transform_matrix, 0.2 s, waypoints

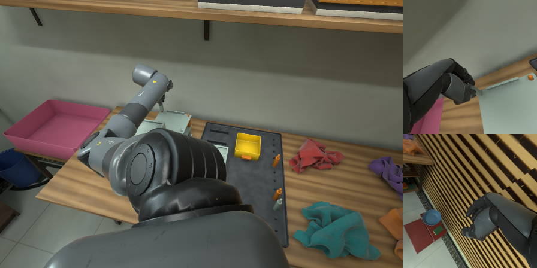R 380 -562 336, 0 3 -100, 100 6 0, 28, tips 17 24 124, 25 69 125, 6 68 125, -13 41 67. L 2 856 208, -1 3 -100, -17 -99 -3, 8, tips 17 -35 123, 25 -59 124, 6 -59 124, -14 -43 57. Base. Head 80 45. Camera 64 80 749, 12 69 -71, 99 -17 0
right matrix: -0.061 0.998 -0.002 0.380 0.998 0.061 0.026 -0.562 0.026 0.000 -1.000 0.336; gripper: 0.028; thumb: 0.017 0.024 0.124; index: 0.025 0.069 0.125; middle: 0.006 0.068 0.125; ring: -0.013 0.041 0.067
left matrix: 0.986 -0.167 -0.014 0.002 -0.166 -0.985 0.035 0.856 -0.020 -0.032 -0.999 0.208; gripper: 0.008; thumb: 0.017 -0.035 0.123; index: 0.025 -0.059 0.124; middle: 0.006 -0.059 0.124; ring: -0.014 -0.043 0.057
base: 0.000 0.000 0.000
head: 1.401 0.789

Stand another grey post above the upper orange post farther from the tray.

right matrix: -0.065 0.998 -0.005 0.380 0.998 0.065 0.023 -0.562 0.023 -0.004 -1.000 0.335; gripper: 0.027; thumb: 0.017 0.024 0.123; ring: -0.013 0.041 0.065
left matrix: 0.985 -0.173 -0.012 0.002 -0.172 -0.984 0.040 0.855 -0.019 -0.037 -0.999 0.198; gripper: 0.000; thumb: 0.021 -0.059 0.112; index: 0.024 -0.044 0.119; middle: 0.006 -0.048 0.119; ring: -0.013 -0.042 0.057
head: 1.394 0.789
